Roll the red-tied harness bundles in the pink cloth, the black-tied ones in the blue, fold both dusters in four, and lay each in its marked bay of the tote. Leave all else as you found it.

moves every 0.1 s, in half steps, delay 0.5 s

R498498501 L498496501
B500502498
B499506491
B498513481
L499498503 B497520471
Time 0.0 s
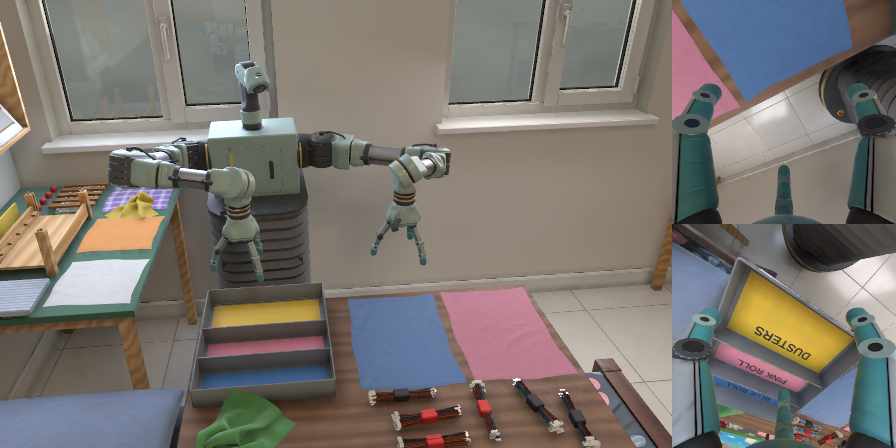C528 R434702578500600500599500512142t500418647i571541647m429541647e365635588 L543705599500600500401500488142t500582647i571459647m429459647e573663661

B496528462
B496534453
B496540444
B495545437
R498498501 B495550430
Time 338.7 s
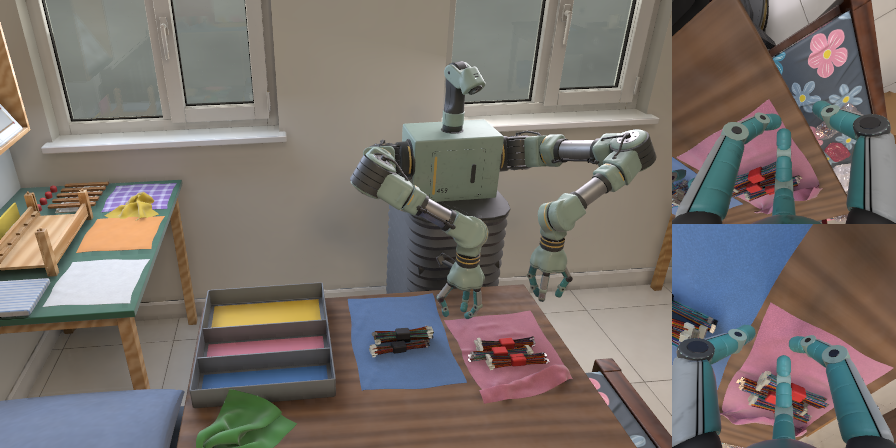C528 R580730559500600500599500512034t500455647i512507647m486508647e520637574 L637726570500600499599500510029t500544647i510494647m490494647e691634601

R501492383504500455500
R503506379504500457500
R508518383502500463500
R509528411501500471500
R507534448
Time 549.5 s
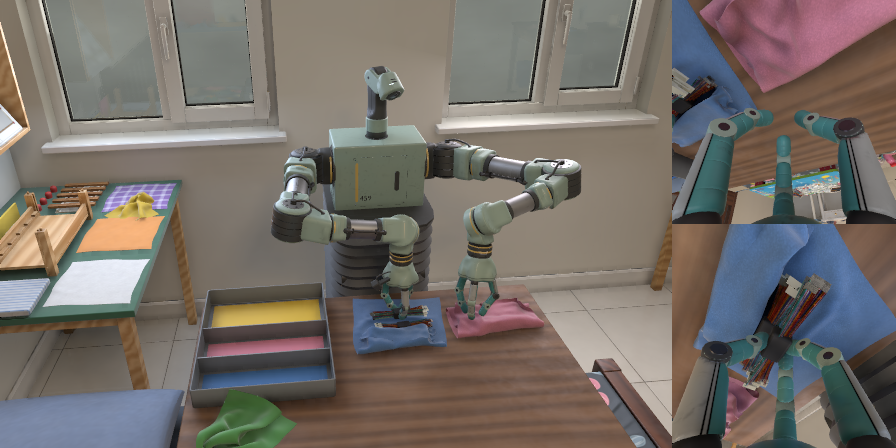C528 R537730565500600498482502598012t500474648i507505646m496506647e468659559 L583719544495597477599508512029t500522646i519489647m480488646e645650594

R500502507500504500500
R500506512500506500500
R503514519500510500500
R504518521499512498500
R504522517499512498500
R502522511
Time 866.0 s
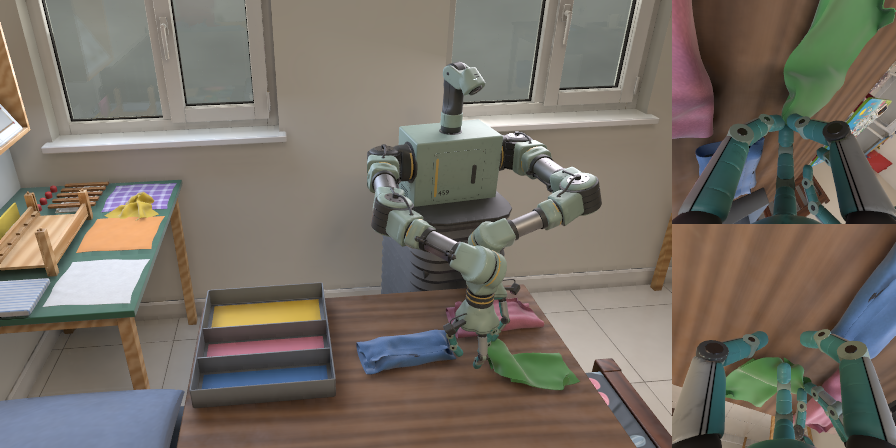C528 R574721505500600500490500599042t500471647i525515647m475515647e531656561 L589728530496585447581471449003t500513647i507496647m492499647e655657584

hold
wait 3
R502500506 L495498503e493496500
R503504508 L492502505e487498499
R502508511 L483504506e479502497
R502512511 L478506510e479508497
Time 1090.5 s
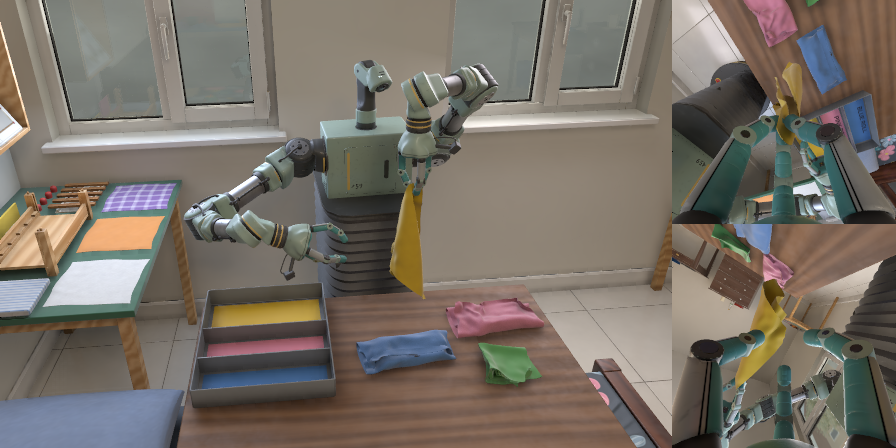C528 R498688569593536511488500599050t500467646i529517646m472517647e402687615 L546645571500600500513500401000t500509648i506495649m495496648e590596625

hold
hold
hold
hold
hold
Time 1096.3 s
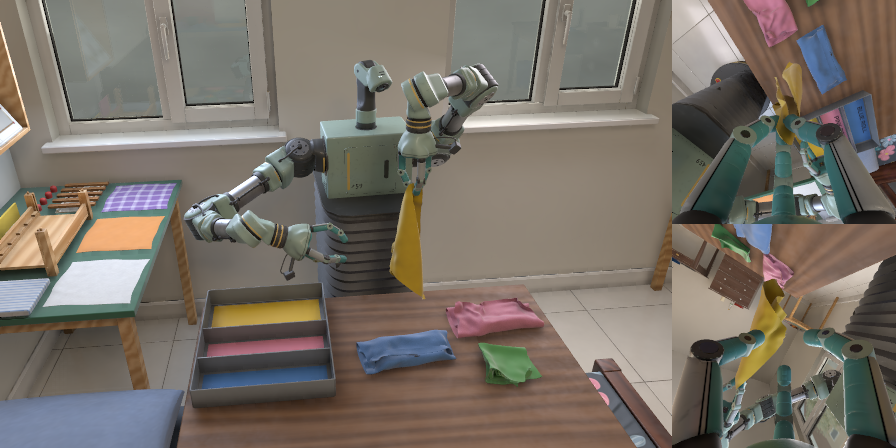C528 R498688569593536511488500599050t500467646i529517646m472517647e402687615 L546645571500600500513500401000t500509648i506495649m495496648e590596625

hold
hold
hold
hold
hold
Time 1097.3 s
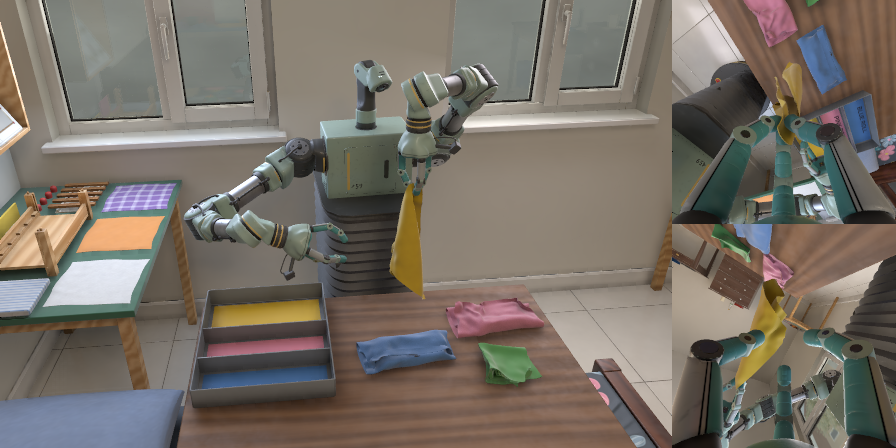C528 R498688569593536511488500599050t500467646i529517646m472517647e402687615 L546645571500600500513500401000t500509648i506495649m495496648e590596625

hold
hold
hold
hold
hold
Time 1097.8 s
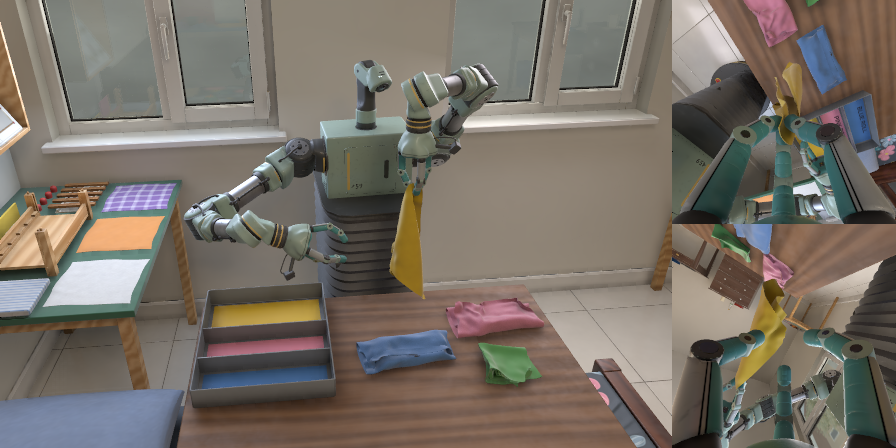C528 R498688569593536511488500599050t500467646i529517646m472517647e402687615 L546645571500600500513500401000t500509648i506495649m495496648e590596625

hold
hold
hold
hold
hold
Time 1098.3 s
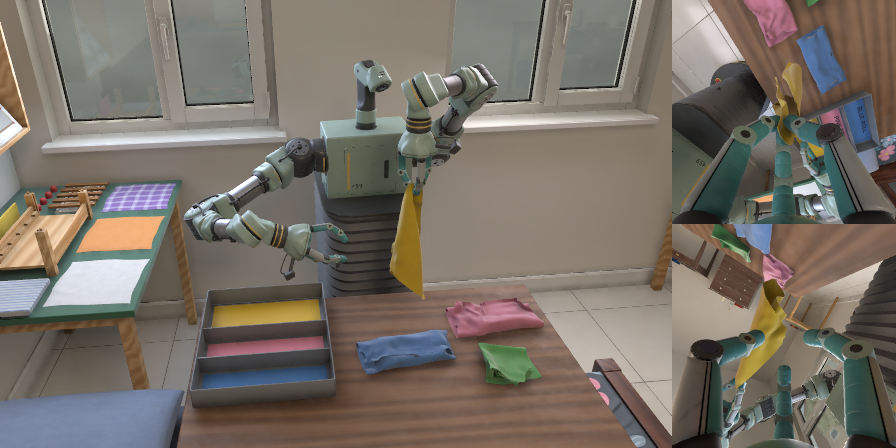C528 R498688569593536511488500599050t500467646i529517646m472517647e402687615 L546645571500600500513500401000t500509648i506495649m495496648e590596625

hold
hold
hold
hold
hold
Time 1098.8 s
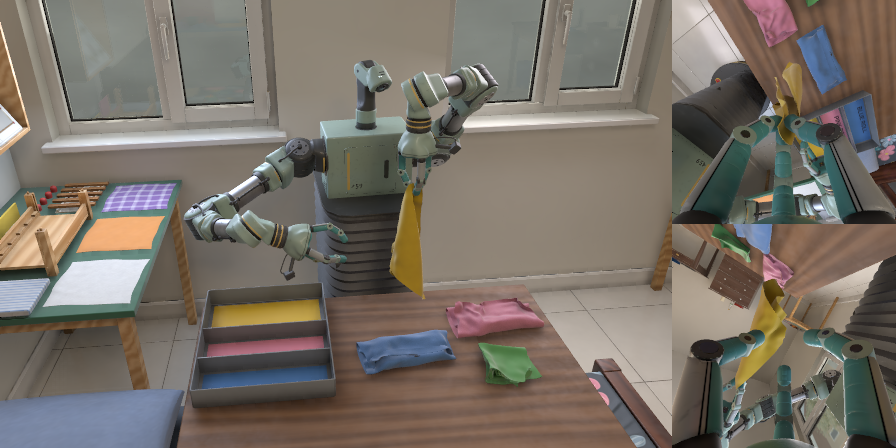C528 R498688569593536511488500599050t500467646i529517646m472517647e402687615 L546645571500600500513500401000t500509648i506495649m495496648e590596625

hold
hold
hold
hold
hold
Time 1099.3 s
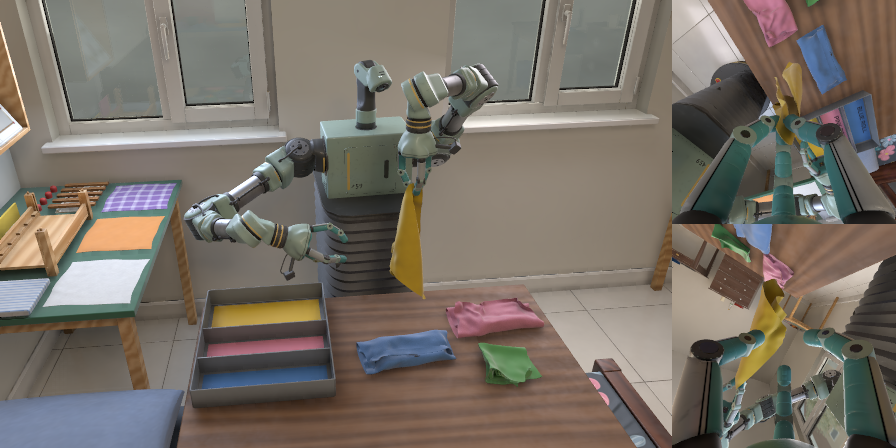C528 R498688569593536511488500599050t500467646i529517646m472517647e402687615 L546645571500600500513500401000t500509648i506495649m495496648e590596625

hold
hold
hold
hold
hold
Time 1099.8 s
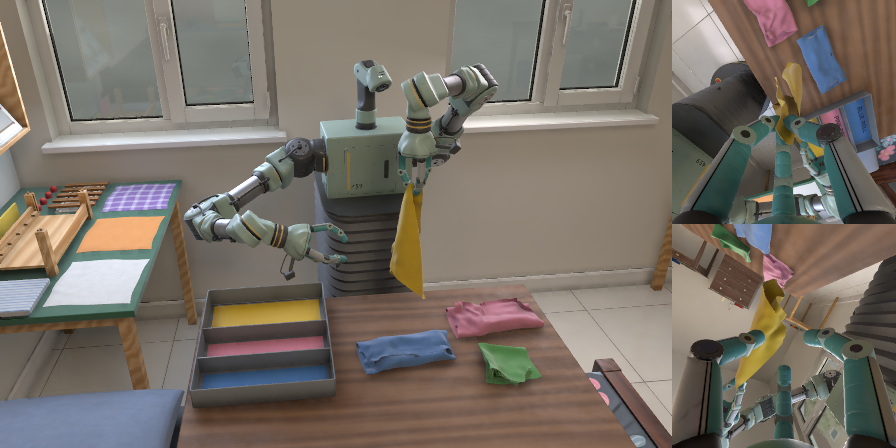C528 R498688569593536511488500599050t500467646i529517646m472517647e402687615 L546645571500600500513500401000t500509648i506495649m495496648e590596625

hold
hold
hold
hold
hold
hold
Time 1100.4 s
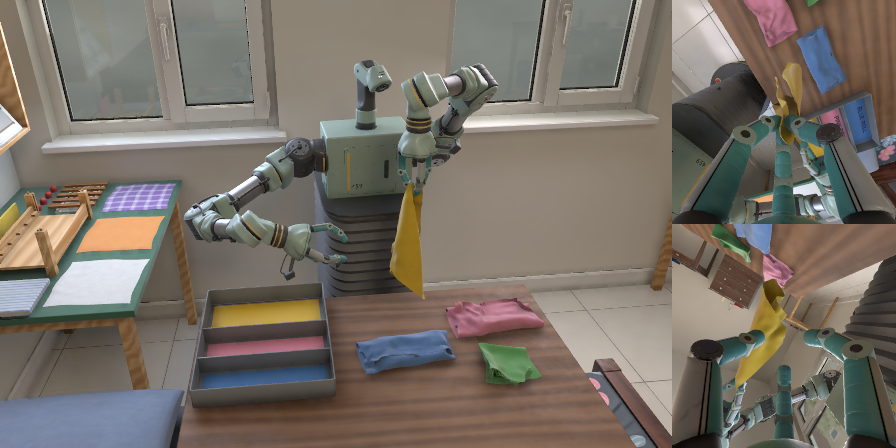C528 R498688569593536511488500599050t500467646i529517646m472517647e402687615 L546645571500600500513500401000t500509648i506495649m495496648e590596625

hold
hold
hold
hold
hold
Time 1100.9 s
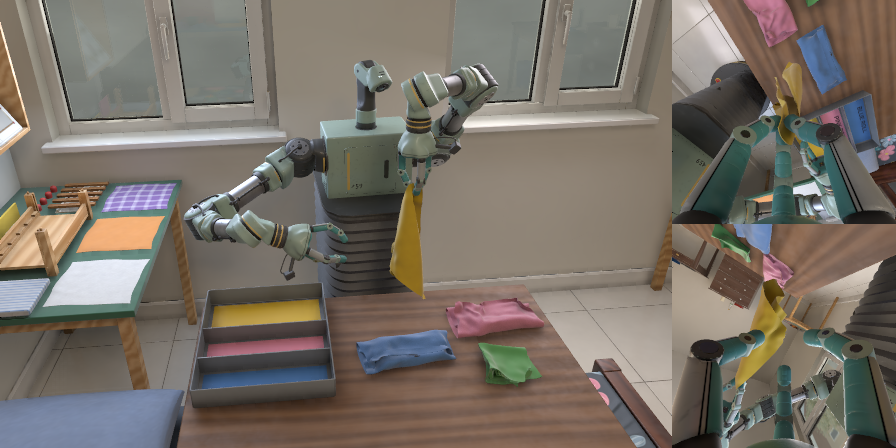C528 R498688569593536511488500599050t500467646i529517646m472517647e402687615 L546645571500600500513500401000t500509648i506495649m495496648e590596625

hold
hold
hold
hold
hold
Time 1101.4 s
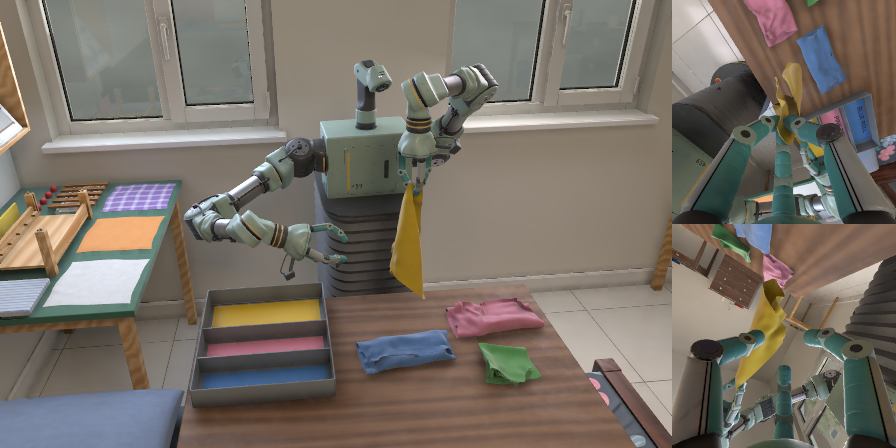C528 R498688569593536511488500599050t500467646i529517646m472517647e402687615 L546645571500600500513500401000t500509648i506495649m495496648e590596625

hold
hold
hold
hold
hold
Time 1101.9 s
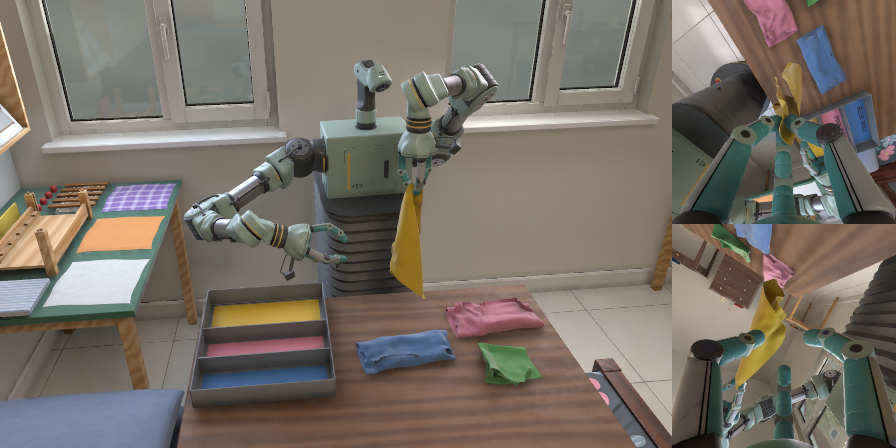C528 R498688569593536511488500599050t500467646i529517646m472517647e402687615 L546645571500600500513500401000t500509648i506495649m495496648e590596625

hold
hold
hold
hold
hold
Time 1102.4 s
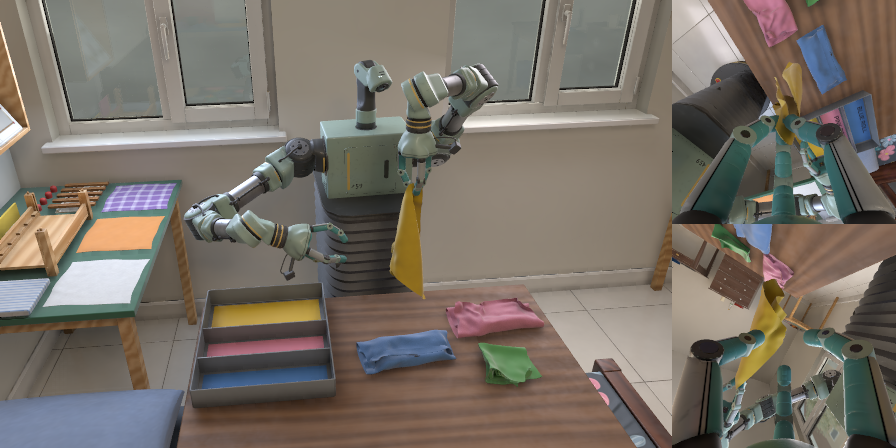C528 R498688569593536511488500599050t500467646i529517646m472517647e402687615 L546645571500600500513500401000t500509648i506495649m495496648e590596625

hold
hold
hold
hold
hold
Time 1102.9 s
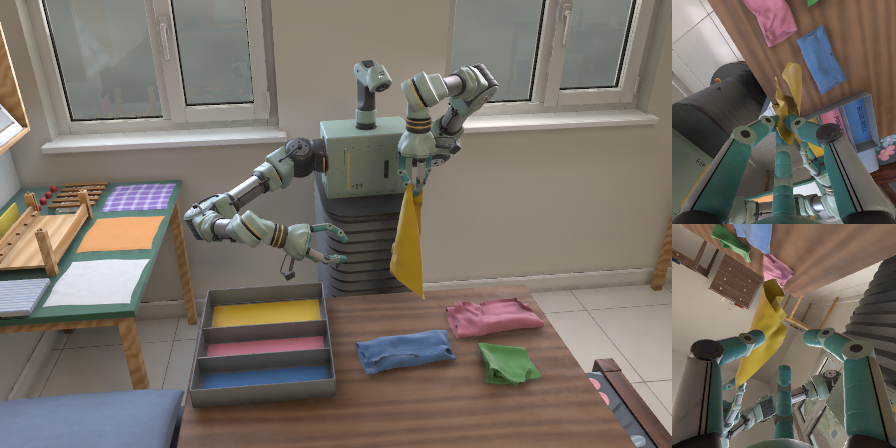C528 R498688569593536511488500599050t500467646i529517646m472517647e402687615 L546645571500600500513500401000t500509648i506495649m495496648e591596625

hold
hold
hold
hold
hold
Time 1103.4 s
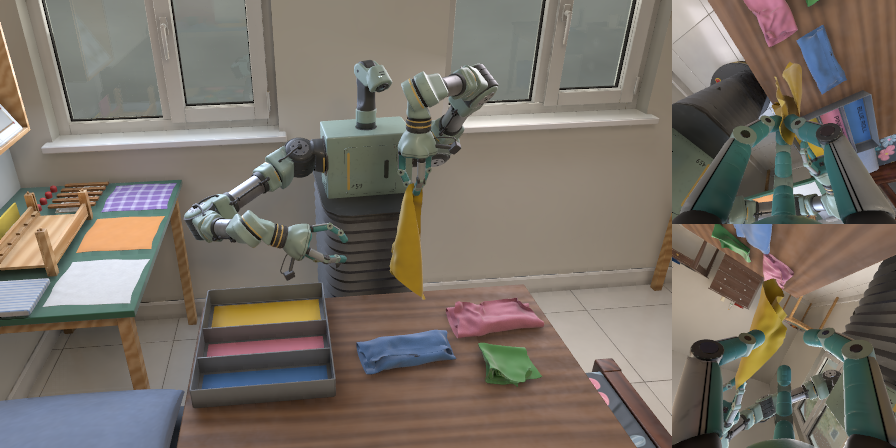C528 R498688569593536511488500599050t500467646i529517646m472517647e402687615 L546645571500600500513500401000t500509648i506495649m495496648e591596625

hold
hold
hold
hold
hold
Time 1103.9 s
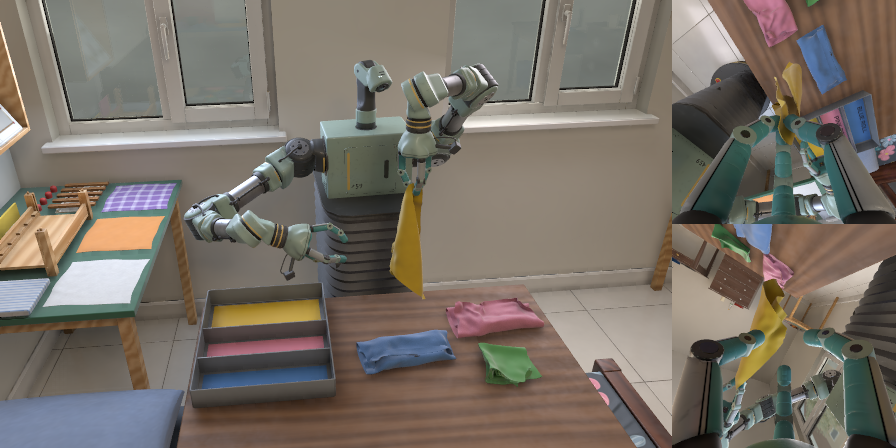C528 R498688569593536511488500599050t500467646i529517646m472517647e402687615 L546645571500600500513500401000t500509648i506495649m495496648e590596625

hold
hold
hold
hold
hold
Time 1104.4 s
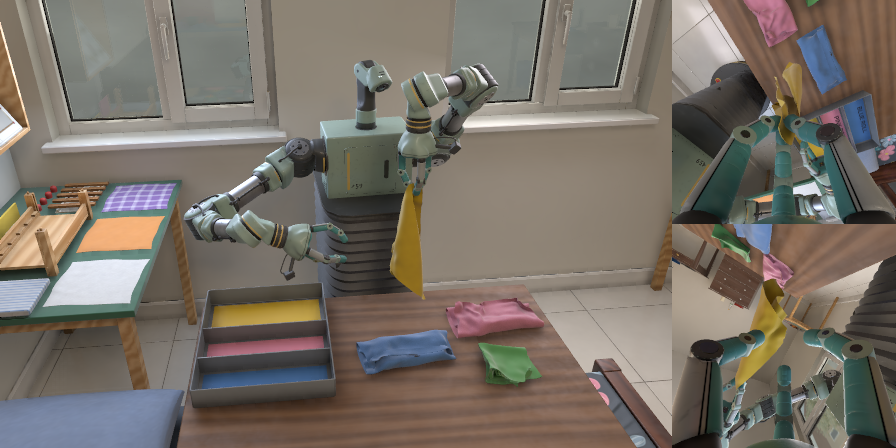C528 R498688569593536511488500599050t500467646i529517646m472517647e402687615 L546645571500600500513500401000t500509648i506495649m495496648e590596625

hold
hold
hold
hold
hold
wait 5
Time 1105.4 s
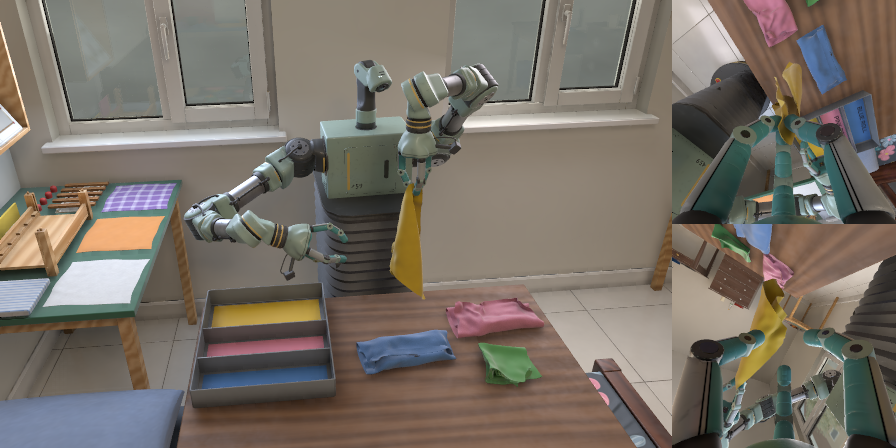C528 R498688569593536511488500599050t500467646i529517646m472517647e402687615 L546645571500600500513500401000t500509648i506495649m495496648e590596625

hold
hold
hold
hold
hold
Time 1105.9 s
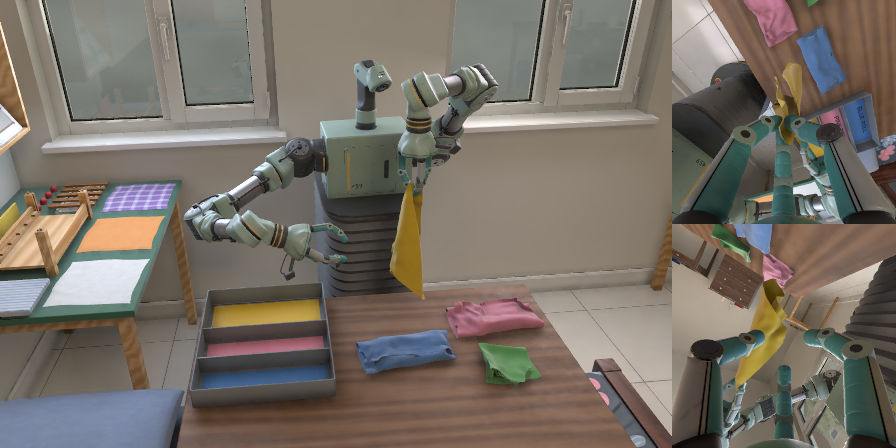C528 R498688569593536511488500599050t500467646i529517646m472517647e402687615 L546645571500600500513500401000t500509648i506495649m495496648e590596625

hold
hold
hold
hold
hold
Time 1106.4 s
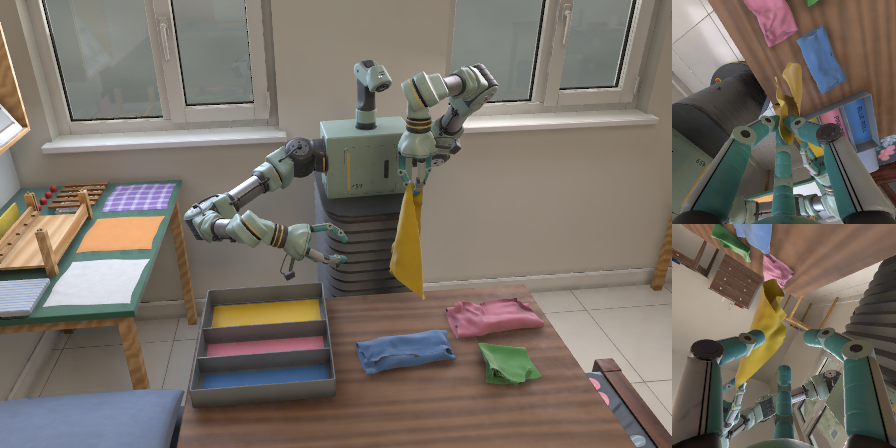C528 R498688569593536511488500599050t500467646i529517646m472517647e402687615 L546645571500600500513500401000t500509648i506495649m495496648e590596625

hold
hold
hold
hold
hold
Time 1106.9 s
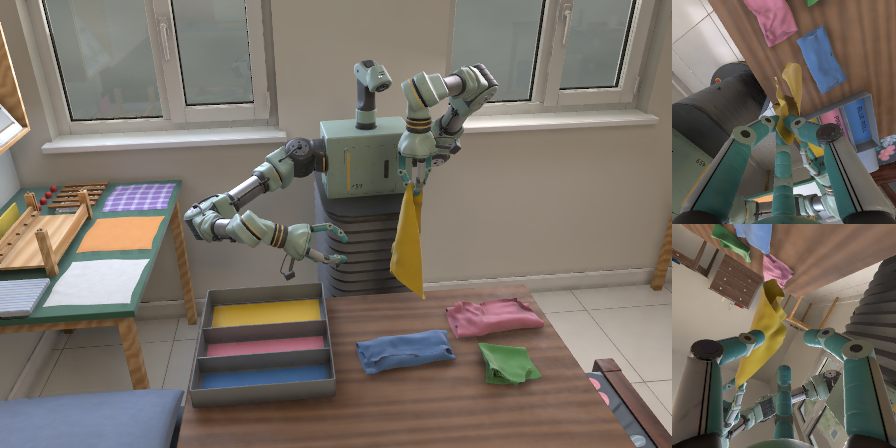C528 R498688569593536511488500599050t500467646i529517646m472517647e402687615 L546645571500600500513500401000t500509648i506495649m495496648e590596625

hold
hold
hold
hold
hold
hold
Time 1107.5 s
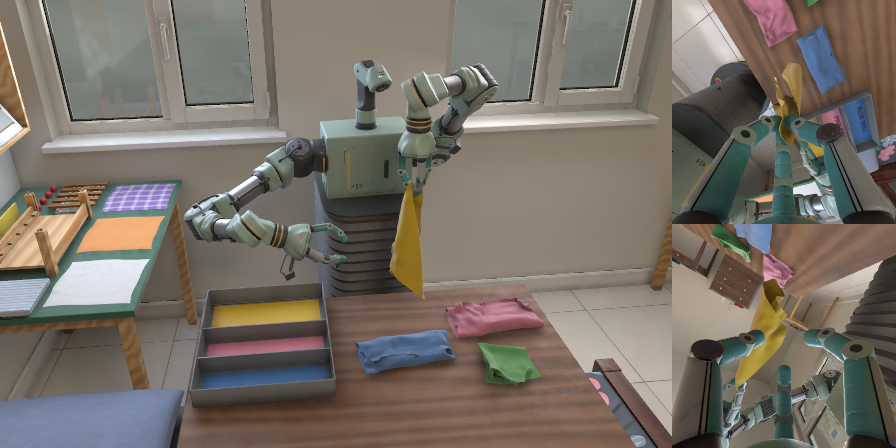C528 R498688569593536511488500599050t500467646i529517646m472517647e402687615 L546645571500600500513500401000t500509648i506495649m495496648e590596625

hold
L502498503500508500500
R504498502 L502498503500518500500
L502498503500532500500
R507498503 L502498503500542500500
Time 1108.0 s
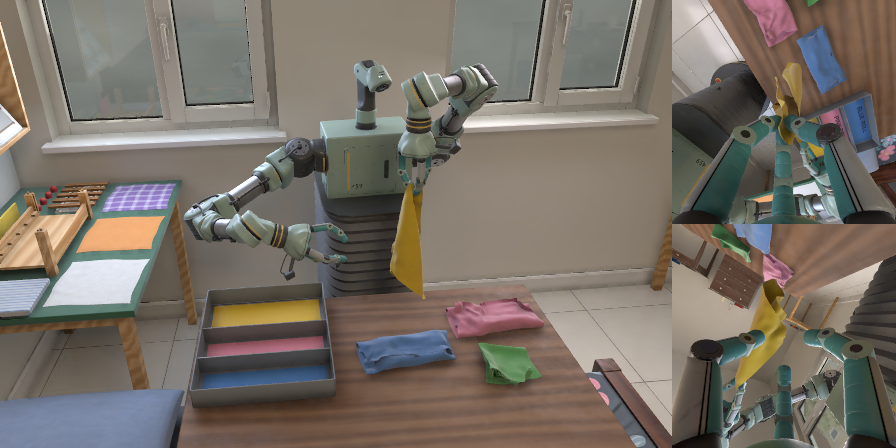C528 R498688569593536511488500599050t500467646i529517646m472517647e402687615 L546645571500600500513500401000t500509648i506495649m495496648e590596625

R507498503 L502498503500550500500
R508498505 L502496503500552500500
R507498503 L502498503498554501500
R507498503 L504498502498554501500
R507500503 L504498502501554502500
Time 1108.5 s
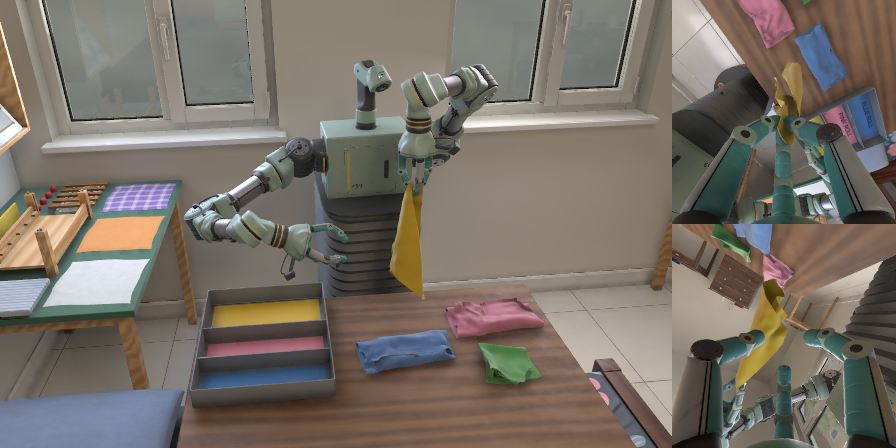C528 R499688569593536511488500599050t500467646i529517646m472517647e402687615 L546645571501600500500500400000t500509648i506495649m495496648e591596625

R508500505 L502498503500554500500
R508500505 L502498503500554500500
R508498505 L500498504500554500500
R508498502 L502498503500554500500
R508498502 L502498503500554500500m517512488
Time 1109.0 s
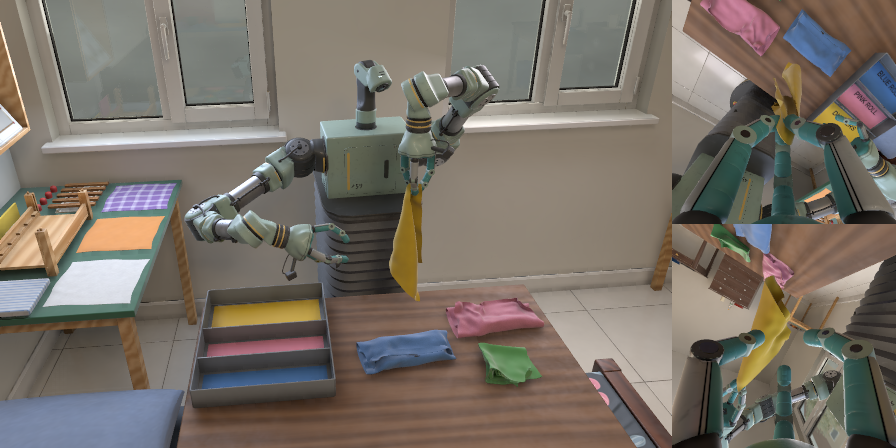C528 R500689569593536511488500599050t500467646i529517646m472517647e402687614 L546645571500600500461500408000t500509648i506496649m496496648e592596624

R508498502 L502498503500556500500
R508498502 L502498503500556500500
R508498505 L502498503500554500500
R508498505 L502498503500554500500
R508498505 L502498503500554500500
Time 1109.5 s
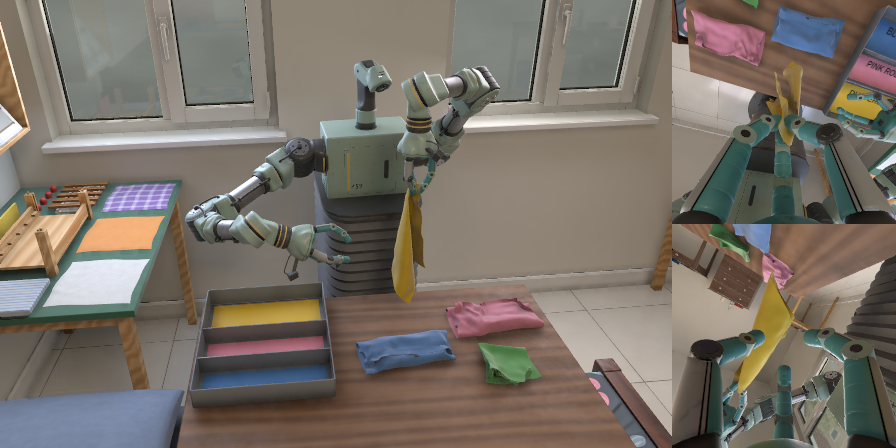C528 R501689569593536511488500599050t500467646i529517646m472517647e403687614 L546645571500600500431500428000t500509648i507496649m496496647e592597624

R509500503 L502498503500554500500
R509500503 L502498503500554500500
R509500503 L501498502500554500500
R509498503 L501496502500554500500
R509498503 L502496503501554502500
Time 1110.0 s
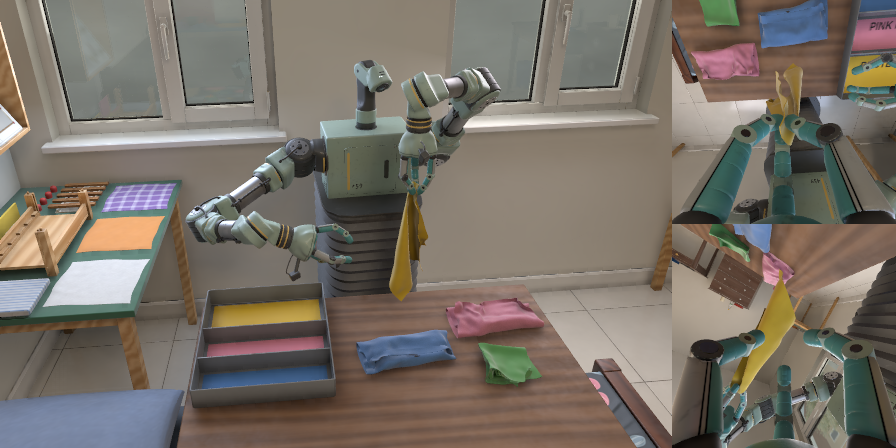C528 R502689569593536511488500599050t500467646i529517646m472517647e403688614 L546645571501600500411500454000t500509648i507497649m497496647e592597623

R509498503 L502496503501554502500
R509498503 L502498503500554500500
R511498502 L502498503500554500500
R511498502 L502498503500556500500
R509500503 L502498503500556500500
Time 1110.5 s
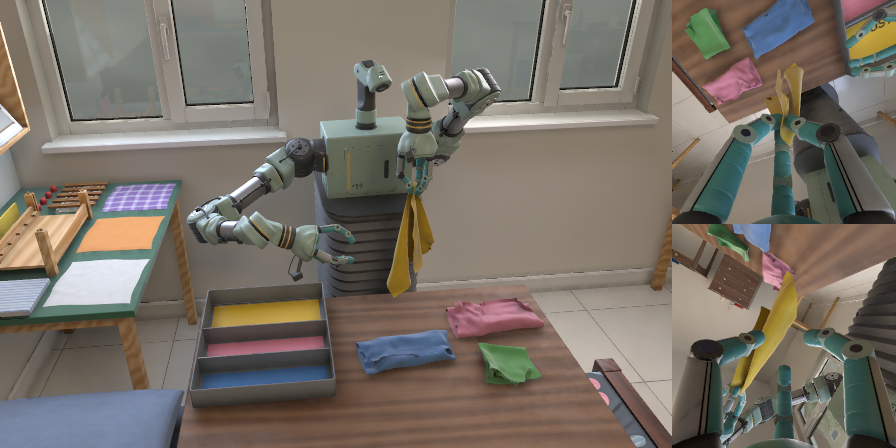C528 R504690569593536511488500599050t500467646i529517646m472517647e404688613 L546645571500600500400500493000t500509648i507497649m497496647e592598623

R509500503 L502498503498554501500
R510500505 L502498503498554501500
R510498505 L502498503500554500500
R512498504 L502498503500554500500
R511498502 L502498503500554500500
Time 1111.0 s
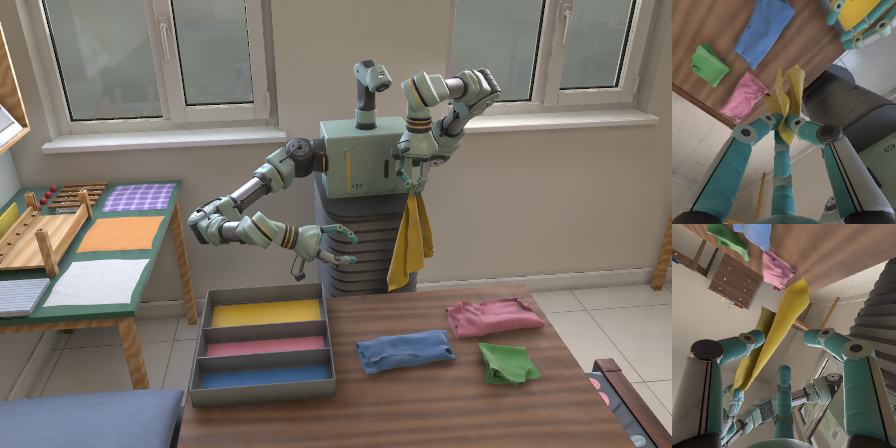C528 R505690569593536511488500599050t500467646i529517646m472517647e405689612 L546645571500600500404500529000t500509648i508498649m498495647e592598623

R511498502 L501498502500554500500
R512498504 L502498503500554500500
R512498504 L502498503500554500500
R512498504 L502498503500554500500
R511500502 L502498503500556500500
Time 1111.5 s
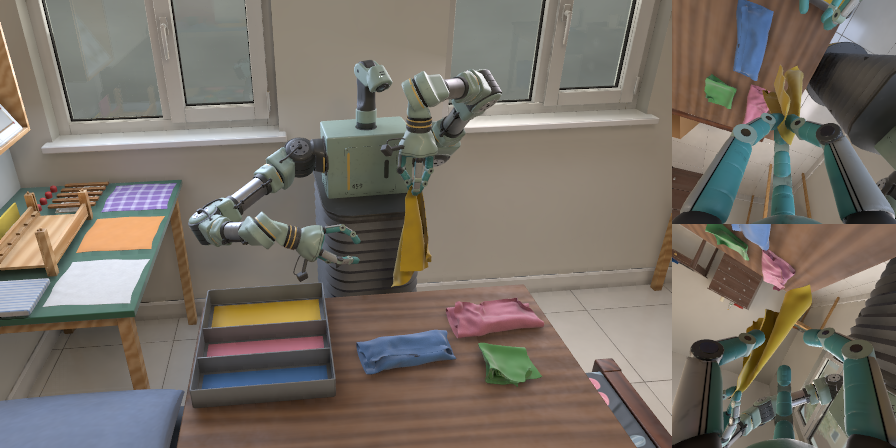C528 R507690570593536511488500599050t500467646i529517646m472517647e406689612 L546645571500600500419500558000t500509648i508498649m498495647e593599623

R512500504 L502498503500556500500
R512500504 L502498503500554500500
R512498504 L502498503500552500500
R509498503 L502498503500544500500
L502498503500536500500
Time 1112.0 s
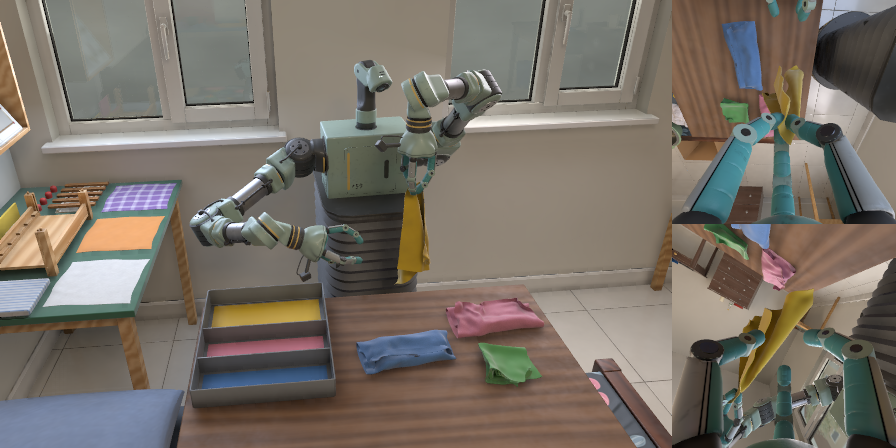C528 R509690570593536511488500599050t500467646i529517646m472517647e407689611 L546645571500600500445500584000t500509648i508498649m498495647e593599622

R507498503 L502498503500522500500
hold
hold
hold
hold
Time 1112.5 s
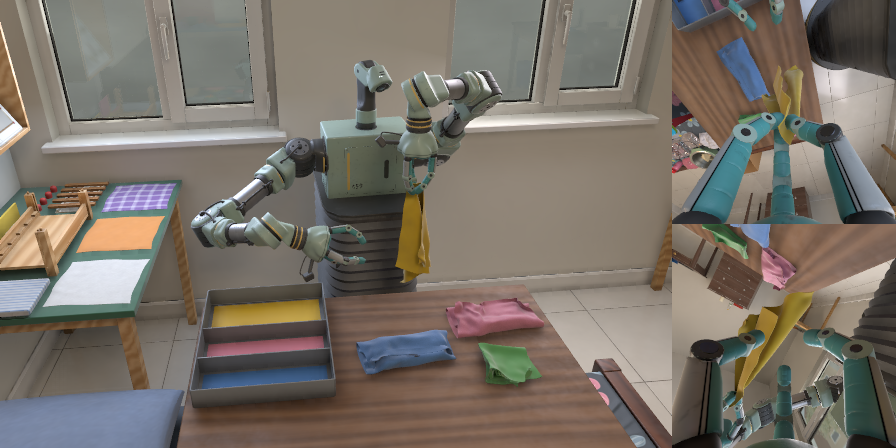C528 R510691570593536511488500599050t500467646i529517646m472517647e407690610 L546645571501600500475500597000t500509648i508498649m499495647e593599622

hold
hold
hold
hold
hold
hold
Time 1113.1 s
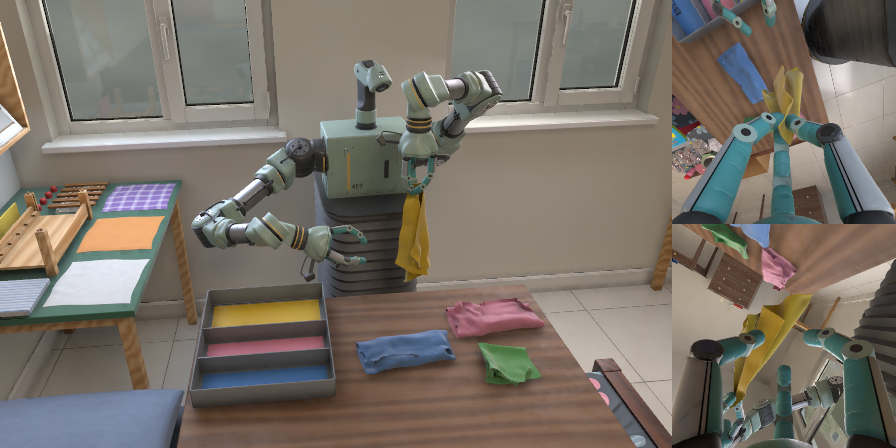C528 R511691570593536511488500599050t500467646i529517646m472517647e408690610 L546645571501600500480500598000t500509648i508498649m499495647e593599622

hold
hold
hold
hold
hold
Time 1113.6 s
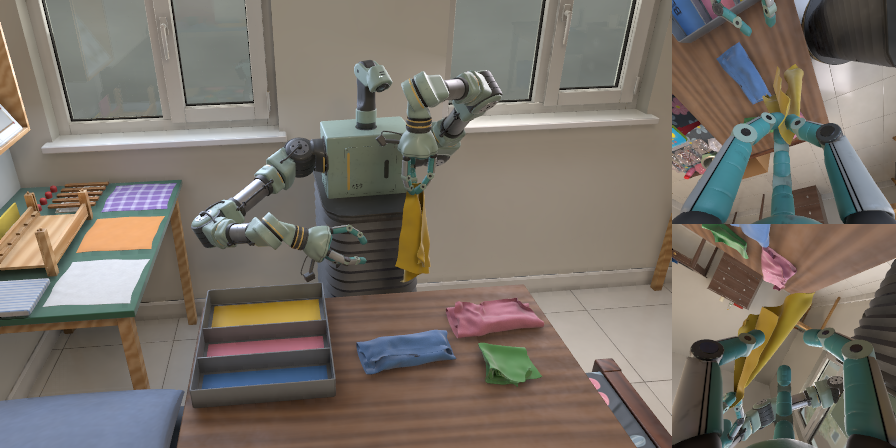C528 R511691570593536511488500599050t500467646i529517646m472517647e408690610 L546645571501600500480500598000t500509648i508498649m499495647e593599622

hold
hold
hold
hold
hold
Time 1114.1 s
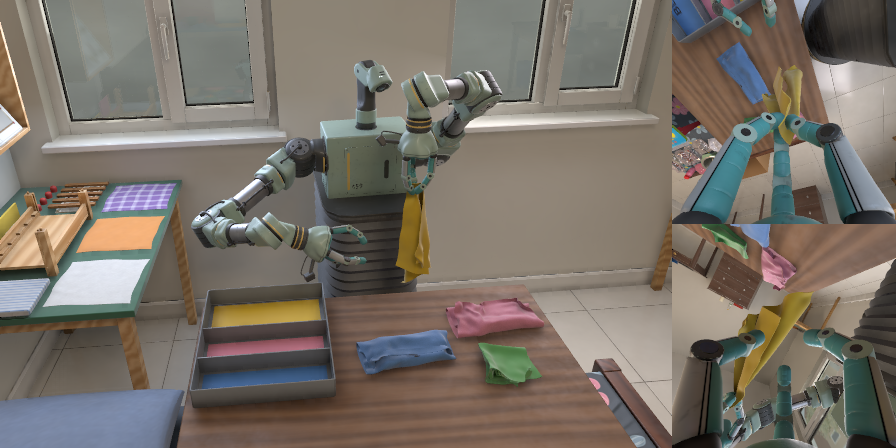C528 R511691570593536511488500599050t500467646i529517646m472517647e408690610 L546645571501600500480500598000t500509648i508498649m499495647e593599622

hold
hold
hold
hold
hold
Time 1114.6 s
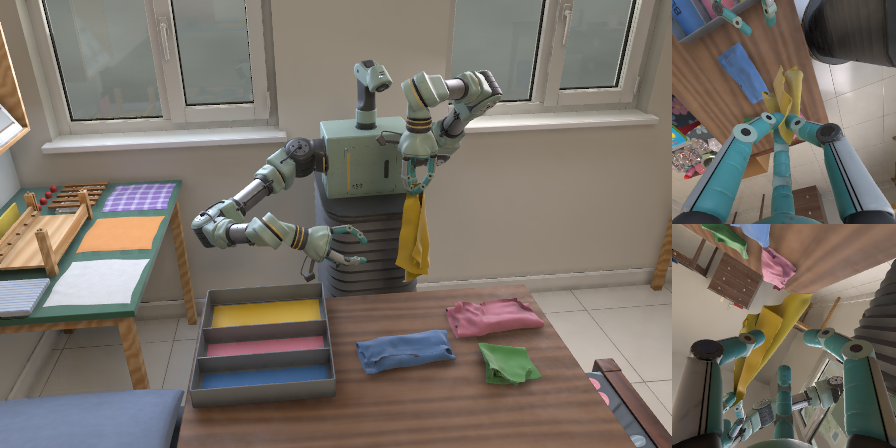C528 R511691570593536511488500599050t500467646i529517646m472517647e408690610 L546645571501600500480500598000t500509648i508498649m499495647e593599622

hold
hold
hold
hold
hold
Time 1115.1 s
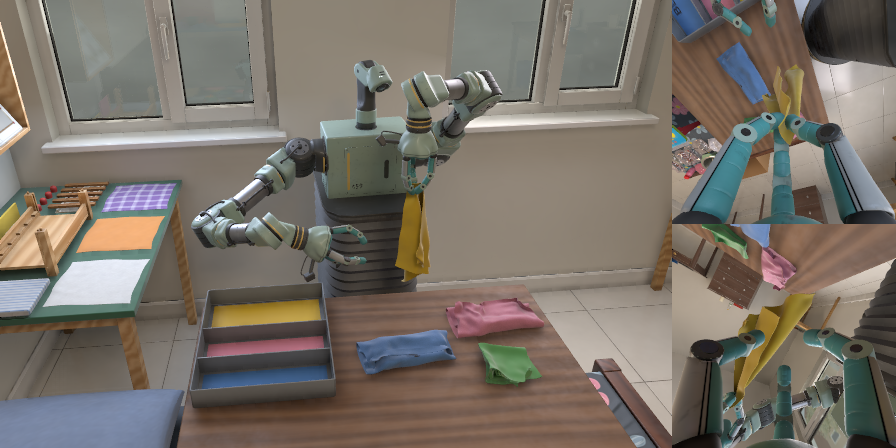C528 R511691570593536511488500599050t500467646i529517646m472517647e408690610 L546645571501600500480500598000t500509648i508498649m499495647e593599622

R509496511500506500500t500504500i497498500m503498500
R519494519500516500500i496498500m504497500
R534494531500530500500t500504500
R546492535500540500500i497499499m503498499
R555492534500546500500t500508497i490494496m510494496
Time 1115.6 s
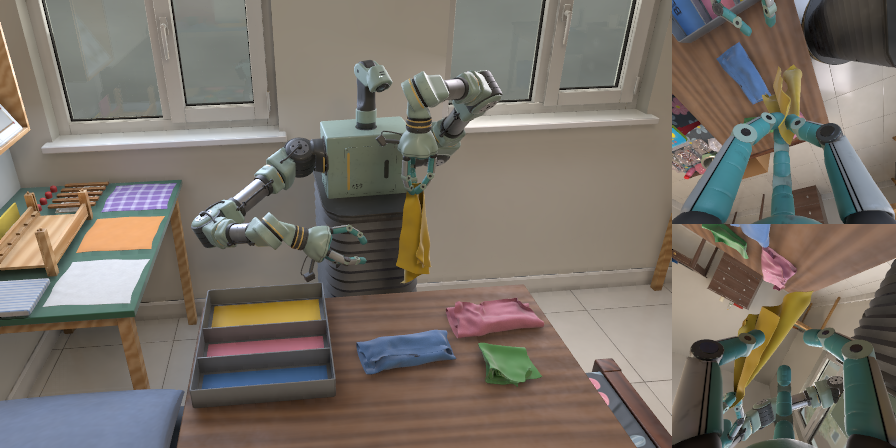C528 R511691570593536511488500599050t500467646i529517646m472517647e408690610 L546645571501600500480500598000t500509648i508498649m499495647e593599622

R559492529500550500500t500502499i497498499m503498499
R562496519500550500500t500506498i492495498m508495497
R561500511499550498500t500497502i504502502m495503502
R557504499501544497500t500497502
R544506491500536496500
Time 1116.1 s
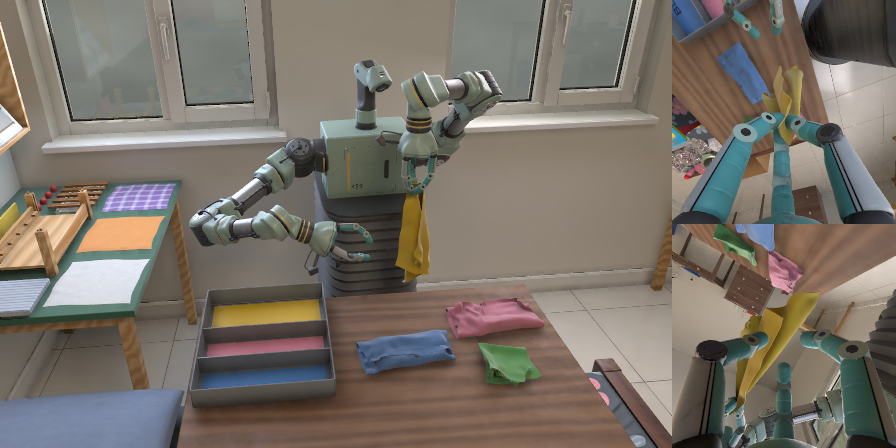C528 R517691574593537494506500600038t500473646i523514645m477513646e405690612 L546645571501600500480500598000t500509648i508498649m499495647e593599622

R528504489499524498500i503502501
Ri501501501
hold
R503498501500502500500
R502498503
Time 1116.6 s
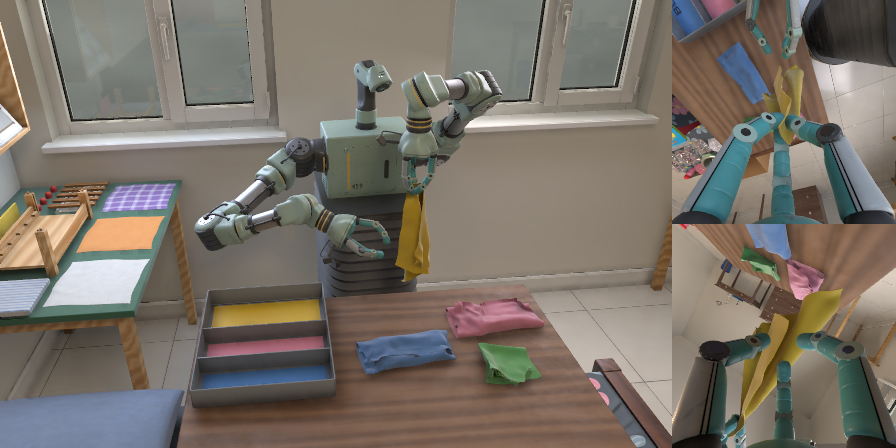C528 R528691575587537466536500593037t500473647i523513646m477513646e412694608 L546645571501600500480500598000t500509648i508498649m499495647e593599622

hold
hold
hold
hold
hold
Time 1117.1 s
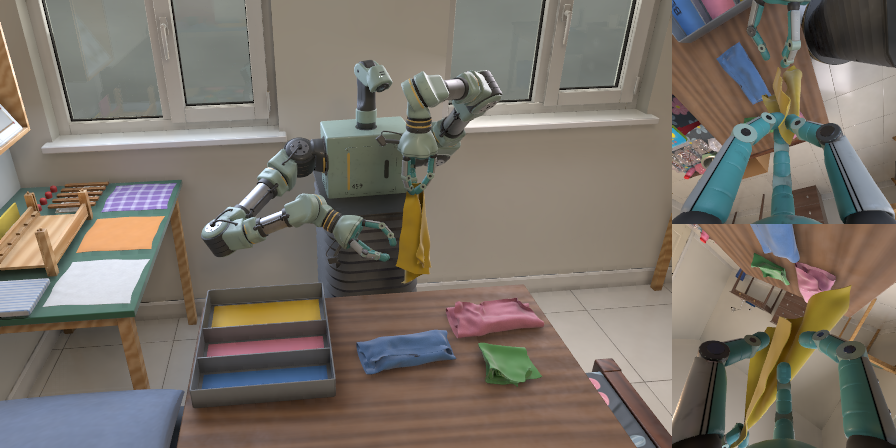C528 R529692573585536461541500591039t500472647i524514647m476514646e415696606 L546645571501600500480500598000t500509648i508498649m499495647e593599622

hold
hold
hold
hold
hold
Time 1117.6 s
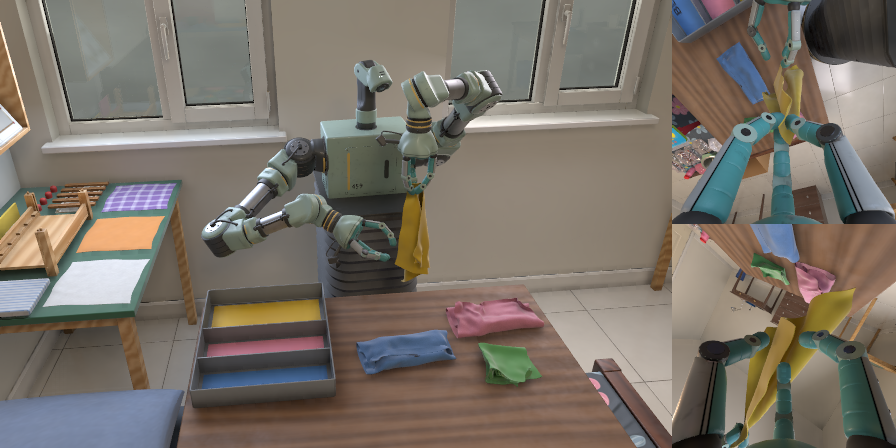C528 R529692574585536461541500591039t500472647i524514647m476514646e415696606 L546645571501600500480500598000t500509648i508498649m499495647e593599622

hold
hold
hold
hold
hold
hold
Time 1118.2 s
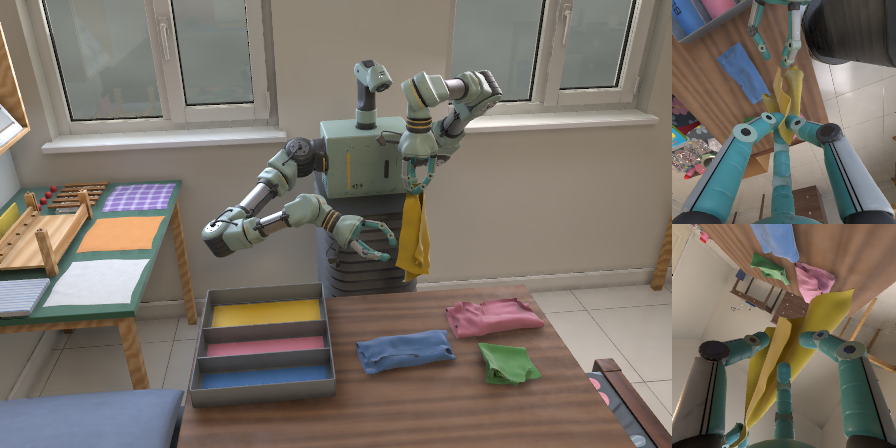C528 R529692574585536461541500591039t500472647i524514647m476514646e415696606 L546645571501600500480500598000t500509648i508498649m499495647e593599622

hold
R506498501
R513500501
R520504501
R526508500
R528510496
R532510494
R530508491
